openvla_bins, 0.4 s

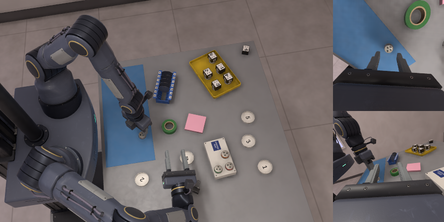R 31 154 1266, -13 -86 49, 97 -3 22, 48. L -106 71 1411, 7 48 88, 77 54 -35, 44. Base. Camera 1326, -7 -48 -87

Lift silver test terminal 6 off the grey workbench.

128 128 128 128 128 128 111 129 139 147 127 128 129 102 128 128 128
